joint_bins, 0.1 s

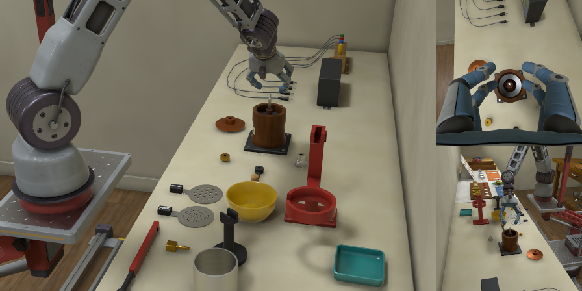R joints -43 31 107 69 27 -9, 677 525 1013, 7 63 -77, 99 -12 -1, 44, tips 19 -30 147, 18 30 146, -18 31 147, -18 -31 146. Torso joints 435. Camera 855 -997 1619, -19 86 -47, 98 21 0

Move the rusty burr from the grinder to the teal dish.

128 129 128 130 128 125 87 128 130 128 128 126 128 128 126 128 128 129 128 128
